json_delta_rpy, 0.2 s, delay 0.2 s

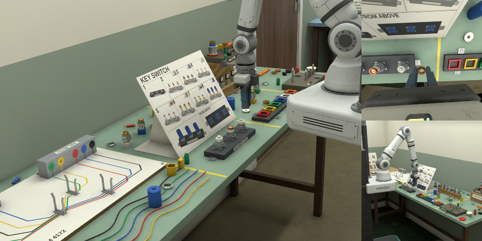R 417 61 99, 0 -1 -100, 28 -96 1, 21. Base. Camera -633 1400 683, 68 -65 -35, -71 -71 -6

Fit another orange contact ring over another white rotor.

{"arm": {"position": {"x": -6.0, "y": 13.2, "z": -0.4}, "rotation": {"roll": -0.5, "pitch": -0.3, "yaw": -0.4}, "grip": 0.12}}
